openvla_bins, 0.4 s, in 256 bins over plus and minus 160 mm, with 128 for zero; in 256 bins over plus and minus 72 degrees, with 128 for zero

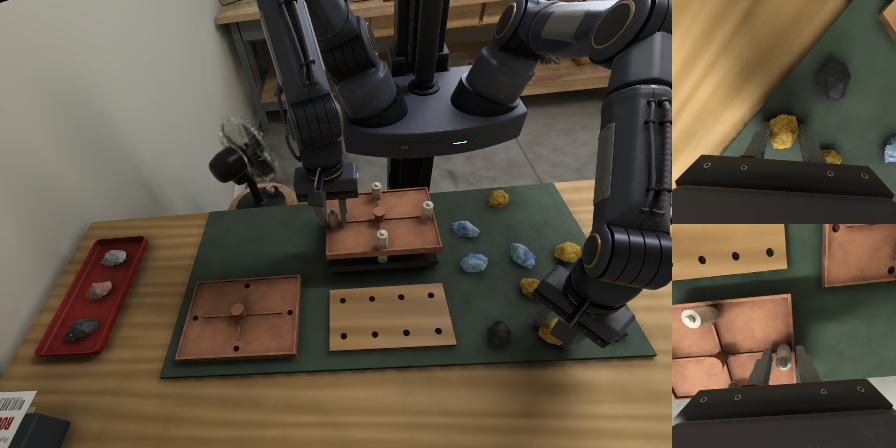R -7 -14 685, 11 63 77, -99 8 8, 33. L 370 179 572, 11 63 77, -60 -58 56, 40. Base. Camera 615, -11 -63 -77

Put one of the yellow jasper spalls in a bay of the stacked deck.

127 121 120 128 128 128 77 125 121 122 128 128 128 71 128 128 128
